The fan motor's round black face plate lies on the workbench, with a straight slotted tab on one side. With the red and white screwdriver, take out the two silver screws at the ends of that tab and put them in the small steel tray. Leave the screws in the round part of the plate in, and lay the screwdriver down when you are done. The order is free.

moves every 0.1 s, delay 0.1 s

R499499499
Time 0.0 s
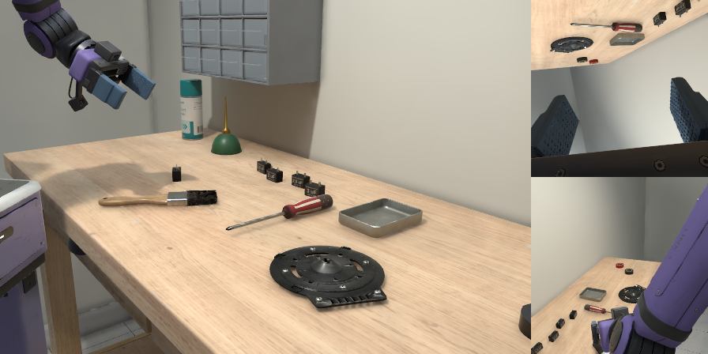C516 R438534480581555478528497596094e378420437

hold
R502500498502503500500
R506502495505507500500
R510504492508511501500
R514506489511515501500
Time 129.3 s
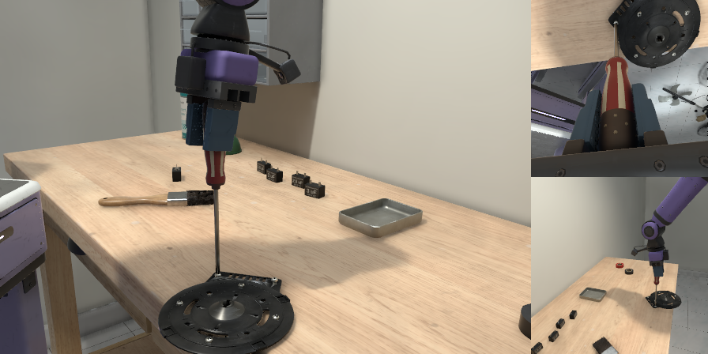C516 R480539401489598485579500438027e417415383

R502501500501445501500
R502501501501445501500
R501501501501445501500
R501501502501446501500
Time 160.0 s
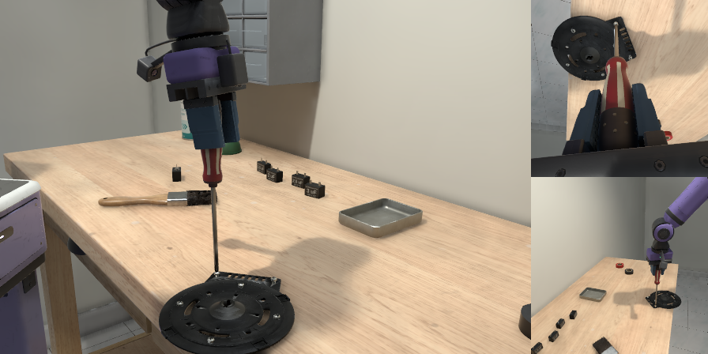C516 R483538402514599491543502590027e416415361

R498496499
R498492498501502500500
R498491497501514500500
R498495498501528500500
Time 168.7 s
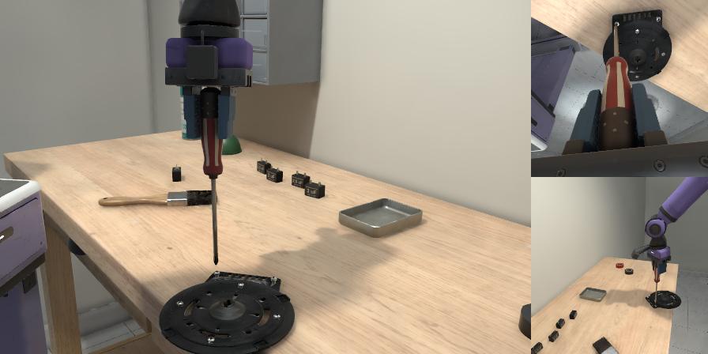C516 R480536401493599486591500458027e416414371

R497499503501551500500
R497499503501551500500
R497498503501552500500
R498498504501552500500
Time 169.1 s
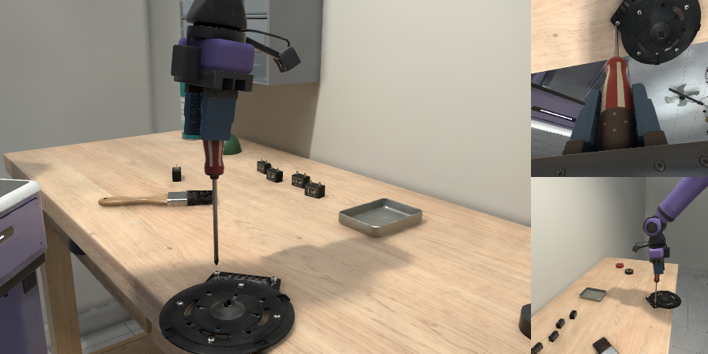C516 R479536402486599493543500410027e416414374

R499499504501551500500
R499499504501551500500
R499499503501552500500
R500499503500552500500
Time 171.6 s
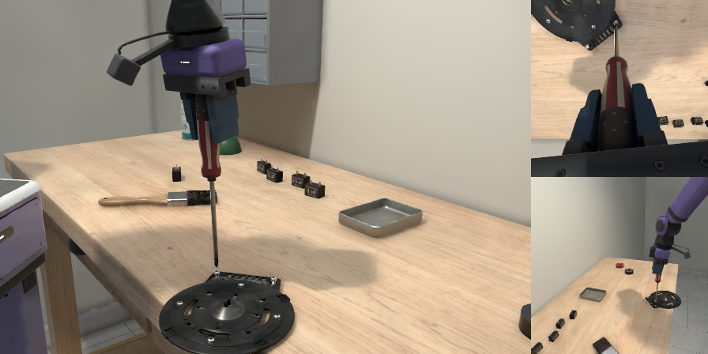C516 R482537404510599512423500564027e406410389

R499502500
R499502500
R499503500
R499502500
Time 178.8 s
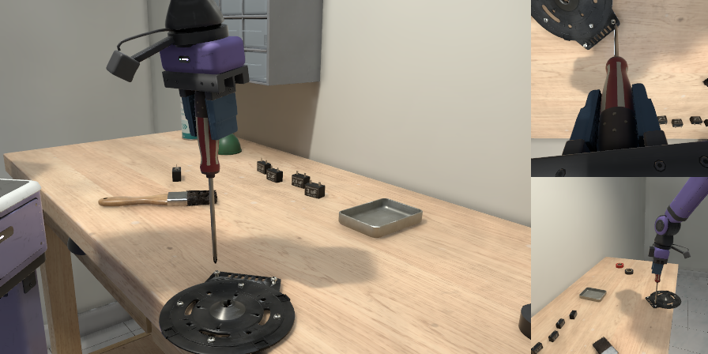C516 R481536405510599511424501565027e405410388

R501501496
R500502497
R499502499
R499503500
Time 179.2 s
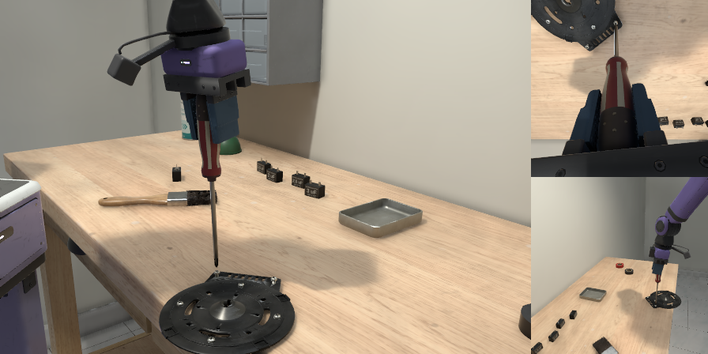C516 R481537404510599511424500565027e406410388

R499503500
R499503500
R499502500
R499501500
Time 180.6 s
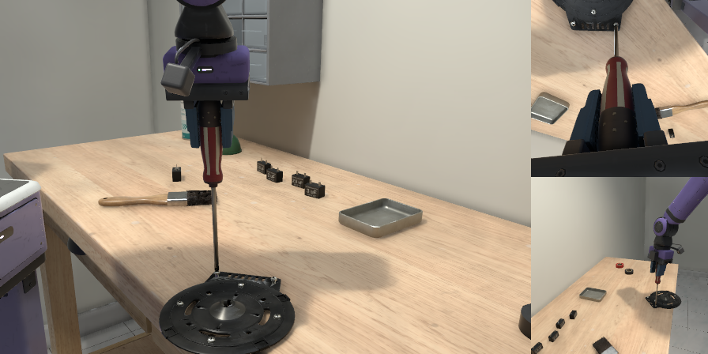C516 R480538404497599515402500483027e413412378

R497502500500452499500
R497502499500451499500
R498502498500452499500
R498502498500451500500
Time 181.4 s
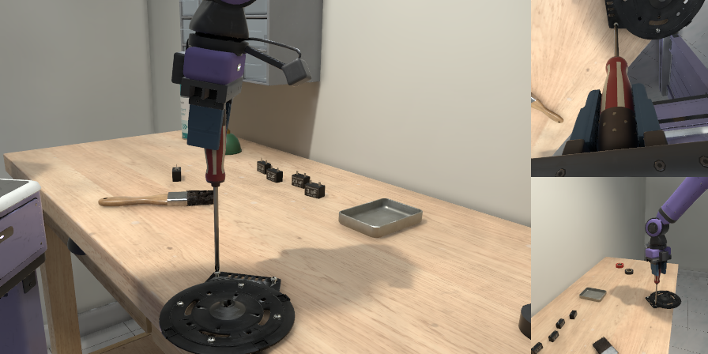C516 R479538402484599499504500400027e419416371

R500502499501452499500
R500502499501455499500
R500502499501472500500
hold
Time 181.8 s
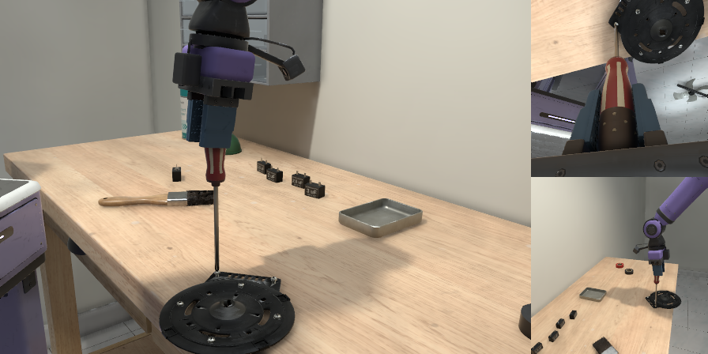C516 R480538401488599489564499423027e420416370

R499502501
R499502501501499499500
R499502501
hold
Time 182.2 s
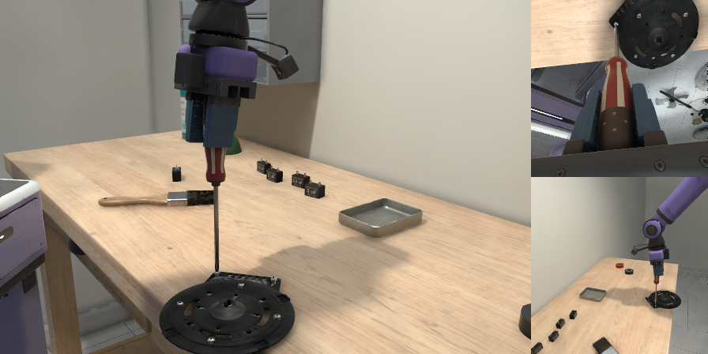C516 R480538401488599489568500426027e420416370

R499500501
R498493501
R497486500
R497487499
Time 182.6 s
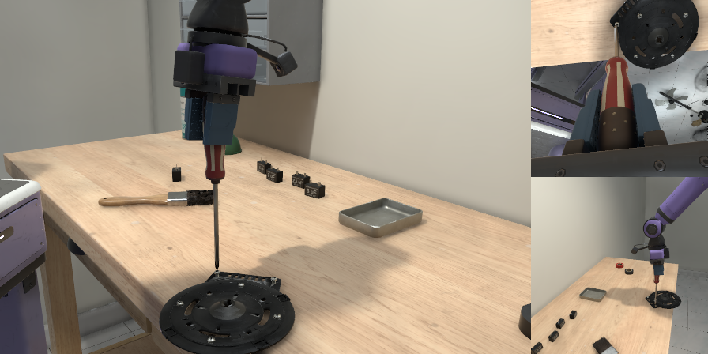C516 R479535401489599490568500426027e417415369

hold
hold
R500480505
R501465511501500499500
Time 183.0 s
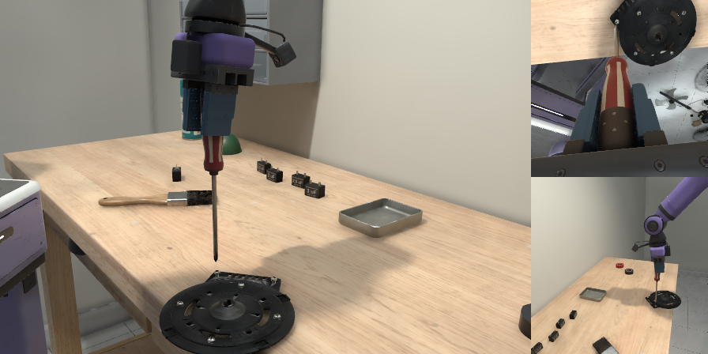C516 R479529402489599490568500426027e415413370

R504474521505501494500
R507494530509502490500
R509507539510502488500
R510513543511502487500
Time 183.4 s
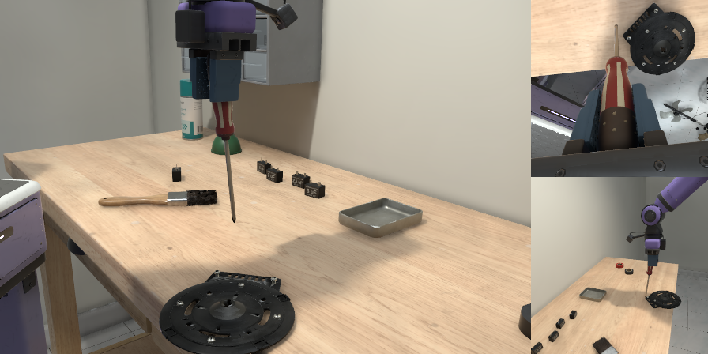C516 R483527416503600502566500425027e411412372

R510516545511502486500
R509515545511502486500
R509515546512502486500
R510516545512502487500
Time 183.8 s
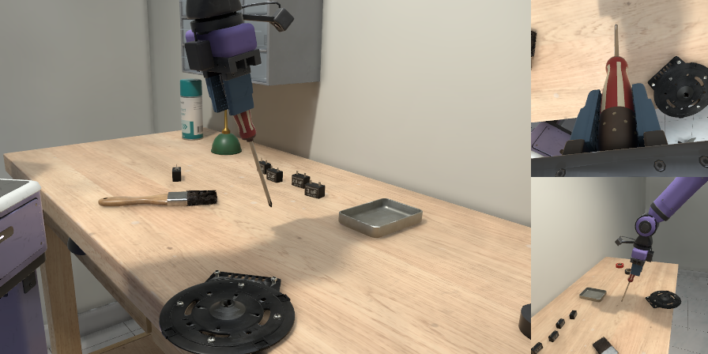C516 R487534433520597516563499423027e416414378

R509517540511502487500
R507520536510502487500
R504529527507501491500
R502534517504500496500
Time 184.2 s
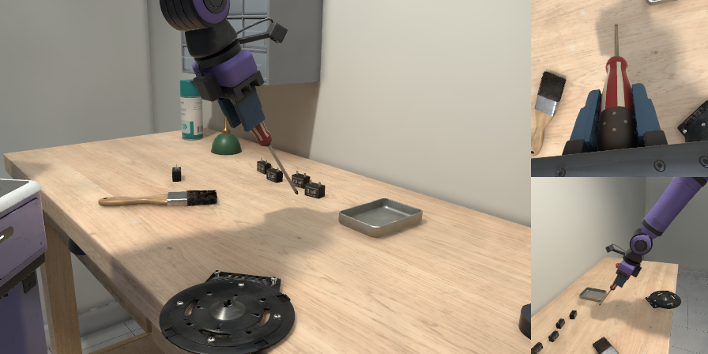C516 R491546449537589528561500421027e420418393

R500524507
hold
R498500499
hold
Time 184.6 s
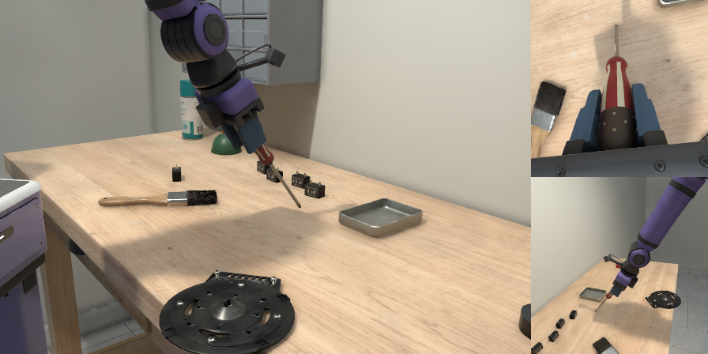C516 R491550450537588529561500421027e423421398

hold
R499499500
R496503497499500501508
R489512492497500503500
R484518489497500504500
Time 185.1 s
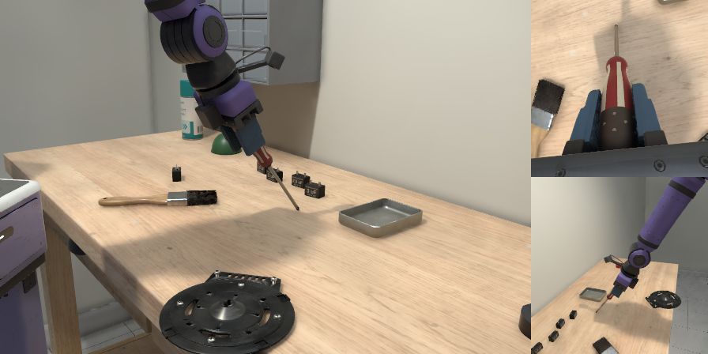C516 R489553448535590527561500421027e424422399

R484519489496500505500
R485519489496500505500
R486519490496500505500
R486520491496500505500
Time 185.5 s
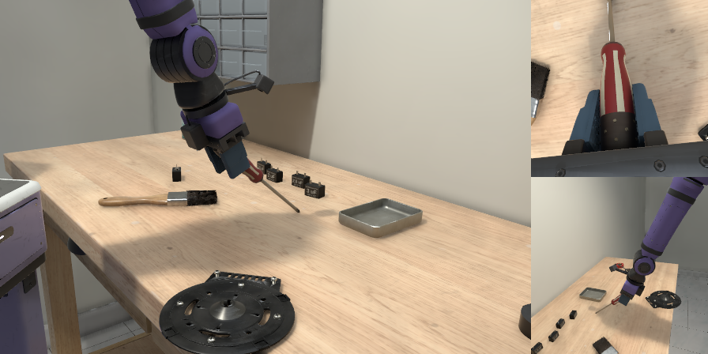C516 R482562443529593522561500421027e426424401

R487522491495500506500
R489521492496500505500
R490522492496500505500
R490522494496500505500
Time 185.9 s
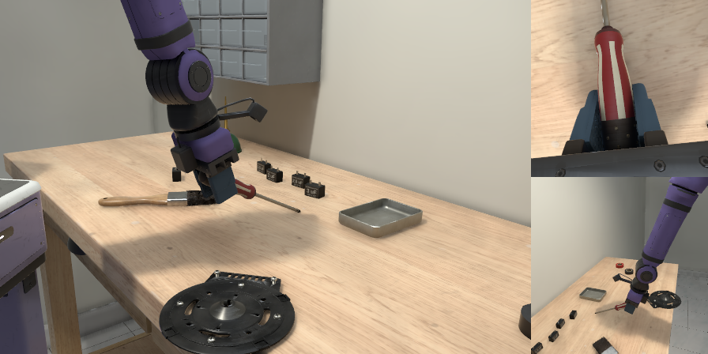C516 R478572439522596517561500421027e431428404

R491523494495500506500
R494520495496500505500
R495517497497500504500
R496514498498500503500
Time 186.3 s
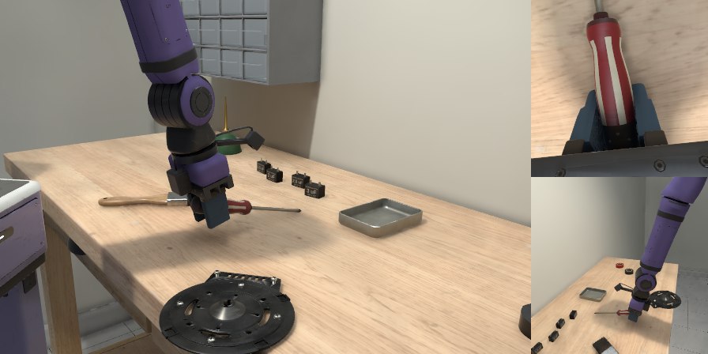C516 R475580438516598513561500421027e436434407

R496511498498500502500
R497507499499500502500
R498503500
hold
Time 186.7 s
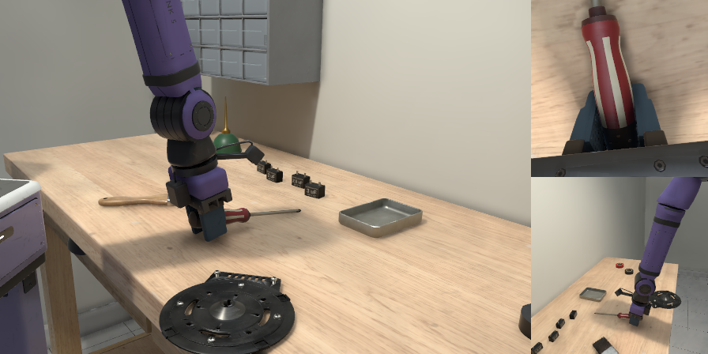C516 R475584437514598511561500421027e439436408

R499499500499500500500
hold
hold
R499499499500500500510
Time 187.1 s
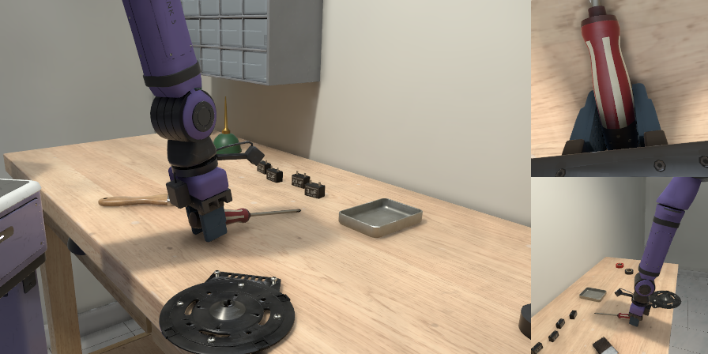C516 R475584437514598511561500421027e438436409

R499499499500500500506
hold
hold
R499499500500500500509
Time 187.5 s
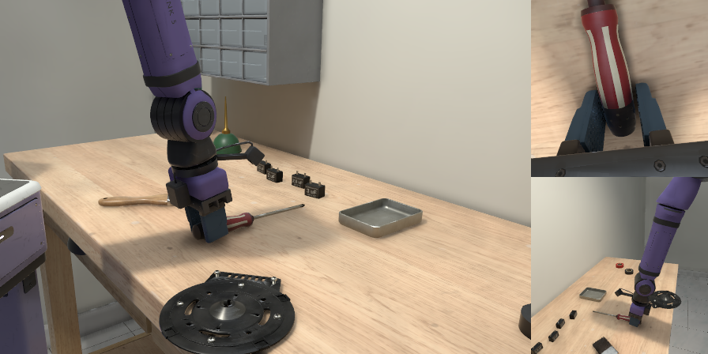C516 R475584437514598511561500421033e439436409

hold
hold
hold
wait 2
R499481500e494488484
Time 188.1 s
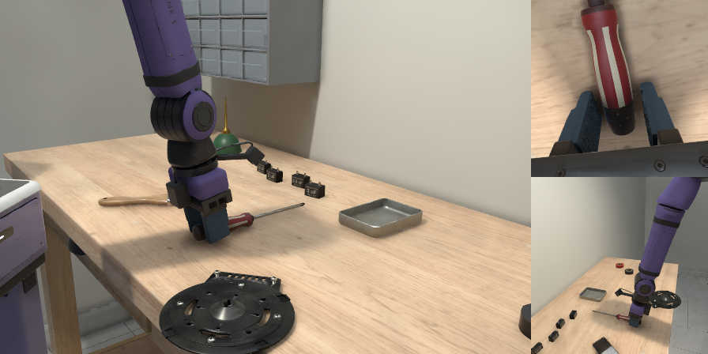C516 R475583437514598511561500421042e439436409

R500463498500501500497e486477471
R501460490499503501500e484476466
R502470482499505503500e489482468
R504481472499509504500e495489471
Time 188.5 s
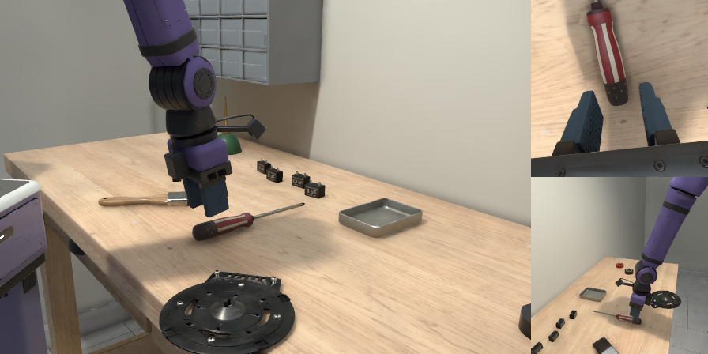C516 R476568432512599509556501417039e433427396

R504492465498513505494e500495475
R505498461497514505500
R506499460497514505497
R506500461498514505500
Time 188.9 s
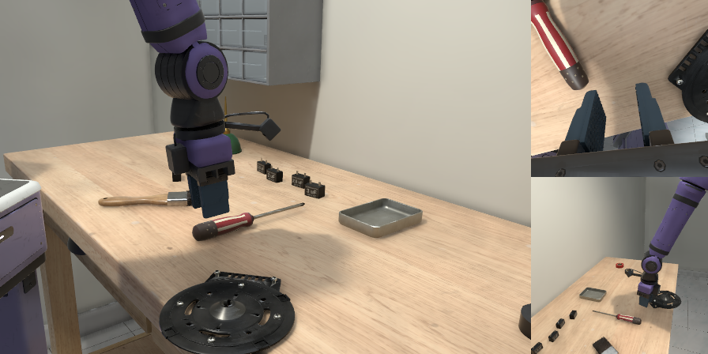C516 R478567415506600503538501407030e433426386

R505503462498514505500
R504510467498512505500
R503515474498509503500
R501511486
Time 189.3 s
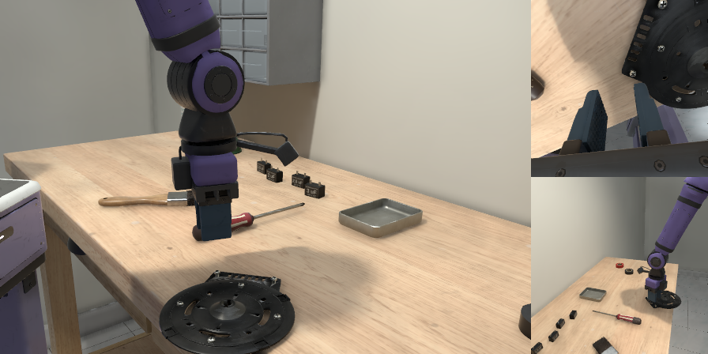C516 R480572402500600500523500403030e437428380

R499503496499501500497
hold
R499499500500500500500
hold
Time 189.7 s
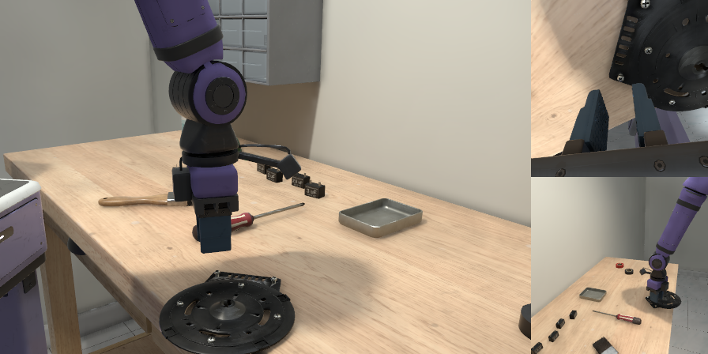C516 R480572402500600500523500403027e438429380

hold
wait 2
R500511501500500500496
R500522501500500500491
R500522501
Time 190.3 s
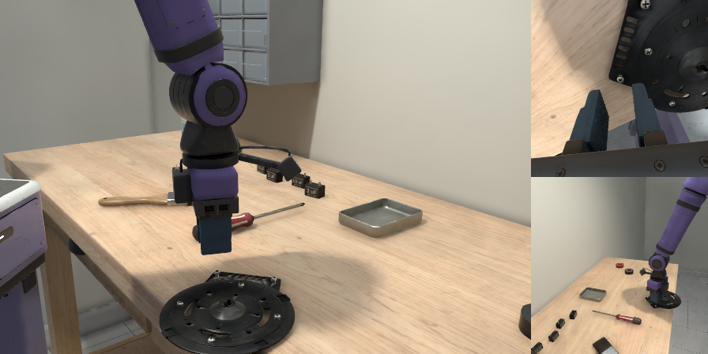C516 R481576402500600500523500403018e441432382

R499514501
R499509500
R499506500
hold
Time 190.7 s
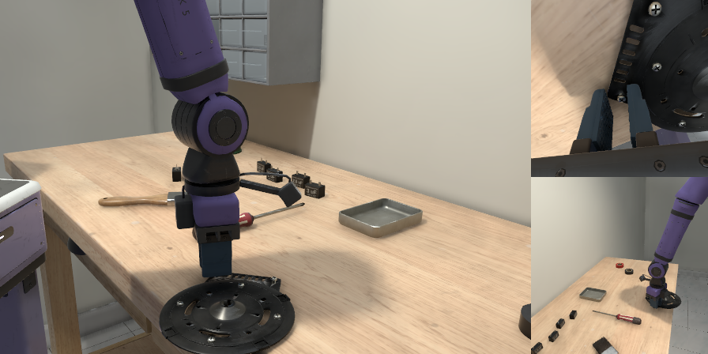C516 R481582402500600500522500403018e445436383

hold
hold
R499499500500500500497
hold
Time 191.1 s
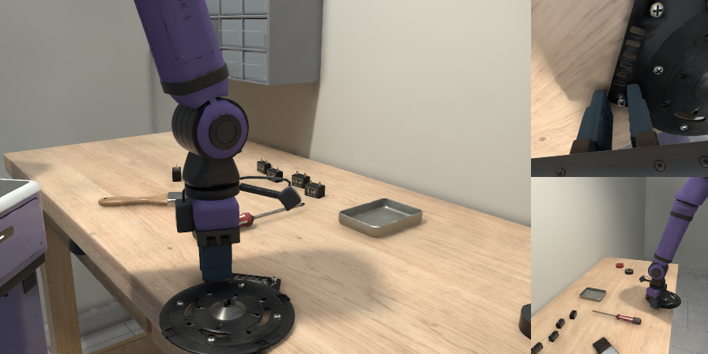C516 R481583402500600500523500403016e445436384

R499499500500500500497
R499499500500500500497
R500499500500500500497
hold
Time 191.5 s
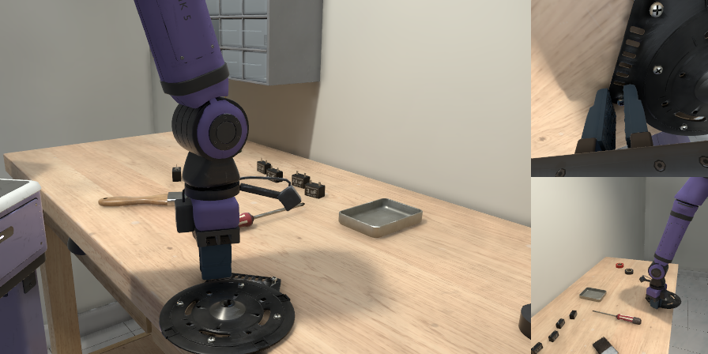C516 R481583402500600500523500403010e445436383

R499499500500500500497
hold
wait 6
R499497500
R499495500
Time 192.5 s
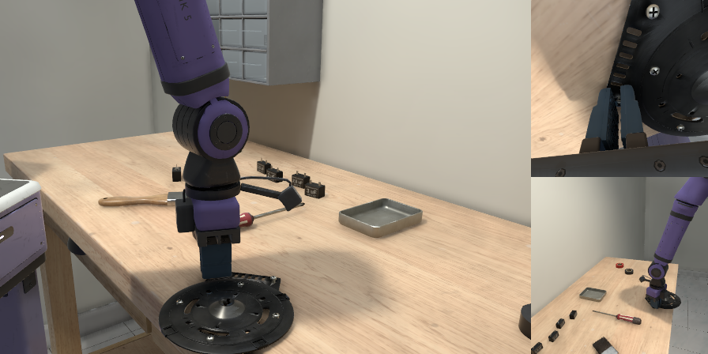C516 R481582402500600500523500403007e445436383

R499492500
R499489500
R499480500
R499474500
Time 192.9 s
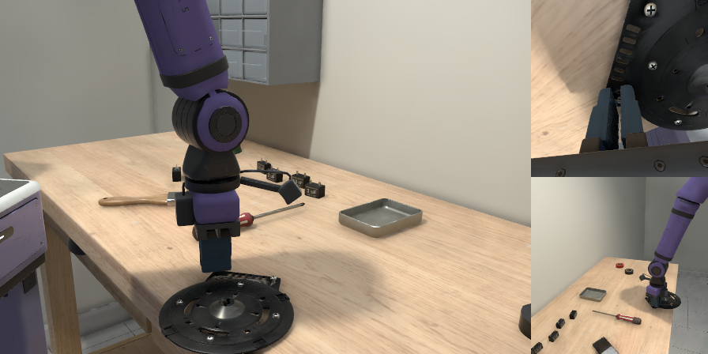C516 R481579402500600500523500403007e441432382

R499481500
hold
hold
R499499500
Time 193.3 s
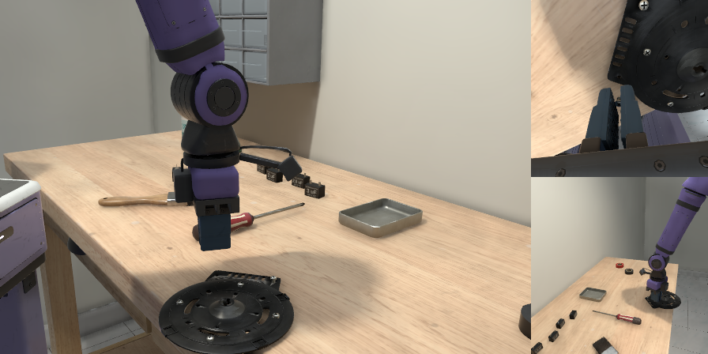C516 R481573402500600500523500403007e438430380

R502498502500500499500
R513495511501499497500
R526492522501498496500
R533494529502497495500
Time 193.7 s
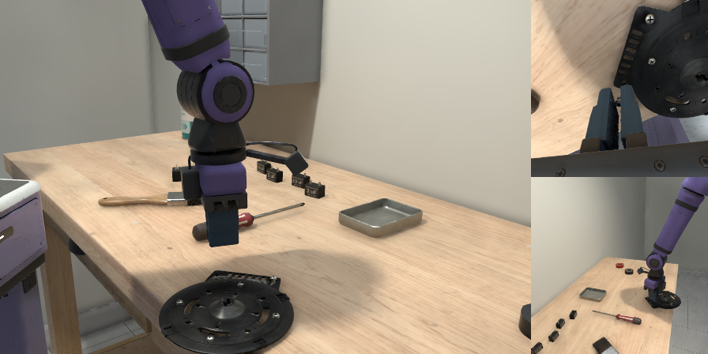C516 R489571409504600501525500403007e439430382

R536498531502497494500
R536500530502497494500
R536500532502497494500
R537500531502497494500
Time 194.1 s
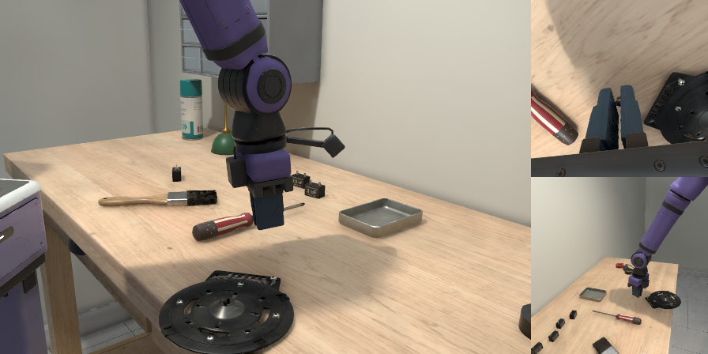C516 R503571421511599504528501404007e444436388

R536500531502497494500
R537500531502497493500
R536500530502497493500e514519511
R536500531502497494500e514520511
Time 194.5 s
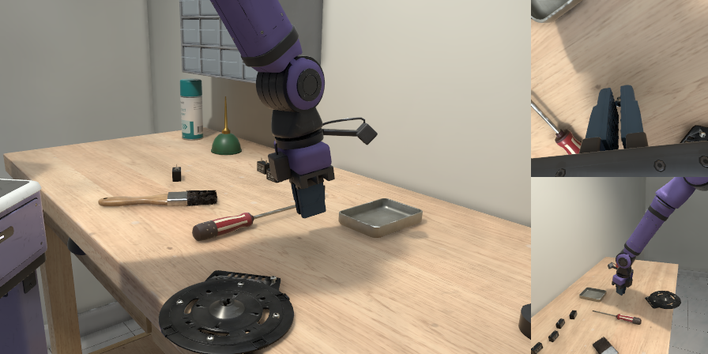C516 R521572436521598508533501406007e450444394

R536499531502497494500
R536499531502496493500
R537500531502496493500
R536501531502497493500
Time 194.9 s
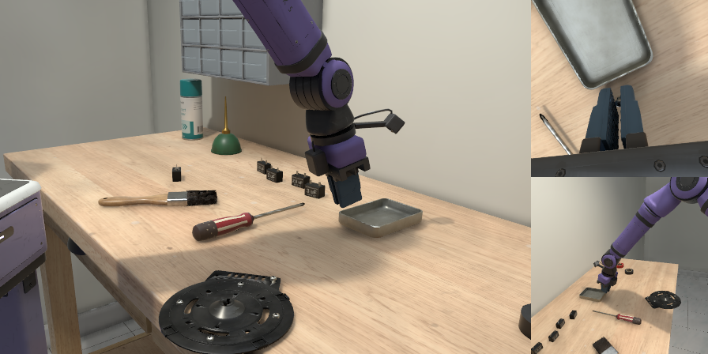C516 R537572449529595512538500408007e456454400

R534504530503497494500
R527515524502497495500
R520526516501498496500
R510523509
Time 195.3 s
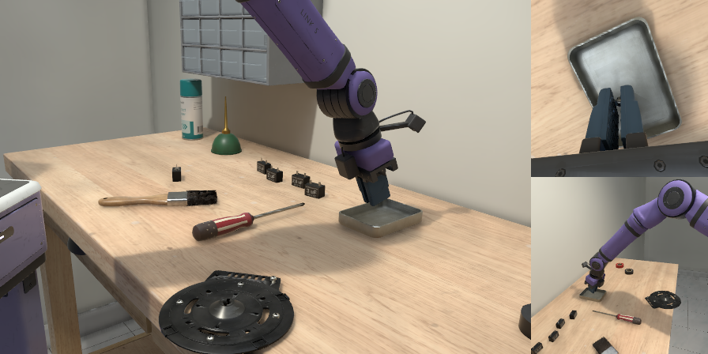C516 R548580458534593515541500409007e462466406

R503513503
R499504500
hold
hold
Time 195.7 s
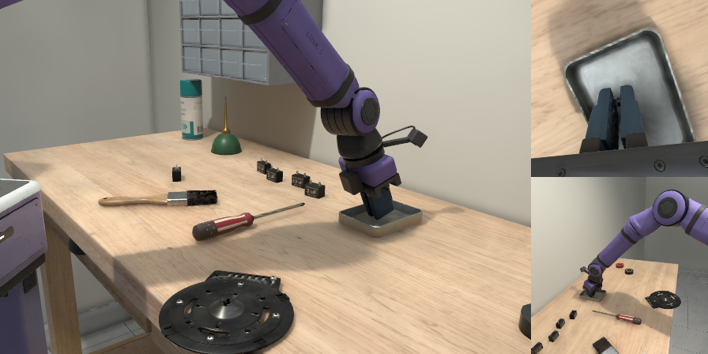C516 R548582459534593515541500409007e463470408

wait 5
R499499499500500500513
hold
hold
hold
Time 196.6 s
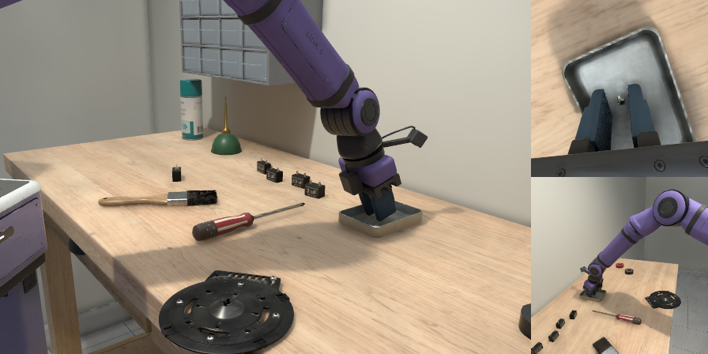C516 R548583459534593515541500409020e463469407

R499497499500500500503
R499495499
hold
hold
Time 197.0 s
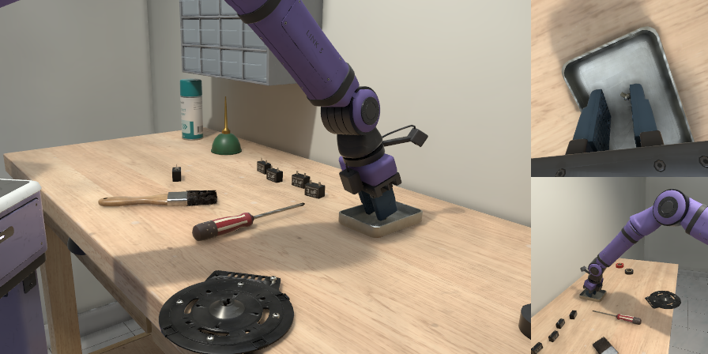C516 R548582458534593515541500409023e463469407

R499498500
hold
hold
hold
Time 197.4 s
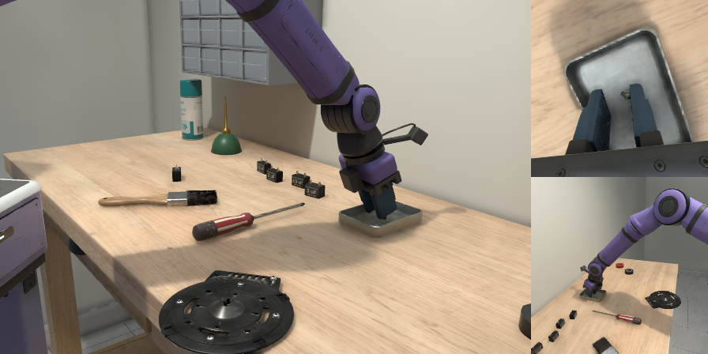C516 R548581459534593515541500409023e463469407

R499499500
R499499501
hold
R499499500
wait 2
R498480498
R496462495500501500500
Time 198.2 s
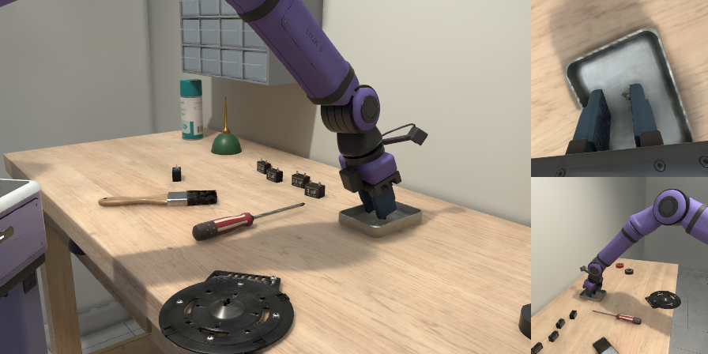C516 R548579458534593515541500409023e462467407

R488461486500502502500
R478474475499503505500
R473487467498504506500
R470495464498504506503
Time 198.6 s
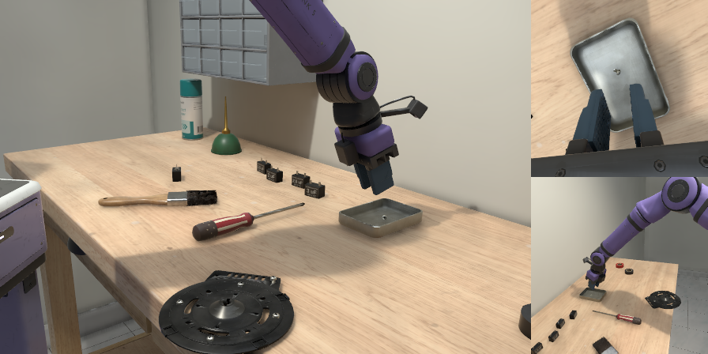C516 R541567449530595512537501407023e456454400

R469500463498504507500
R469500462498505507500
R469500462498505507500
R470500463498504507500e492485478
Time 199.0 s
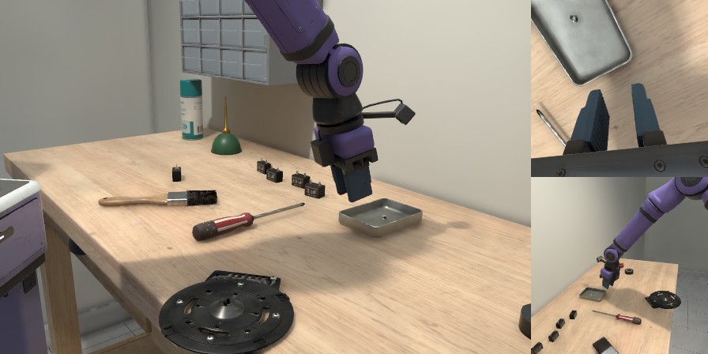C516 R529567435522597509532501405026e452445392

R470500463498504507500e492486478
R470500463498505507500e491487480
R469499463498505507500e490487481
R468500462498504507500e490487481
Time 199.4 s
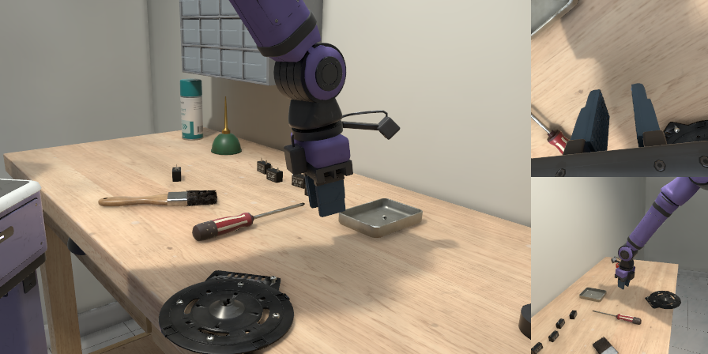C516 R515567417512599504524501403026e447439383

R469500464498504507500e491489482
R470502464497505507500e492491482
R474508468498504506500e497497486
R478515474499503505500e503503490
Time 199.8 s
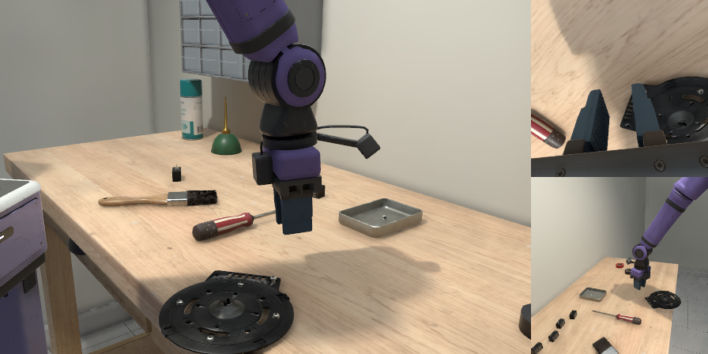C516 R503569402502600501518501402026e444435376

R487512486e504504495
R495504495e502502499
R499499500499500500500e501501500
R499499500e501501500
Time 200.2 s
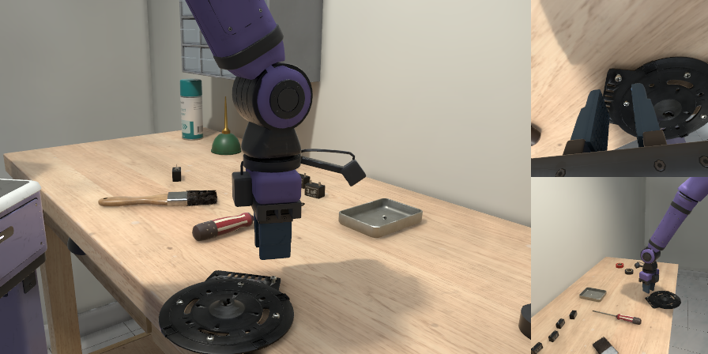C516 R499572398500600500517500401026e445436374

Re501501500
hold
hold
R499511501500500500497
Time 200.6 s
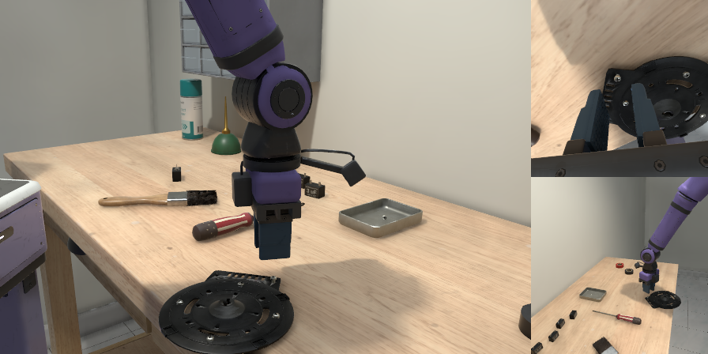C516 R499572398500600500517500401026e445436374

R499522502500500500492
R500522502
R499515501
R499508501
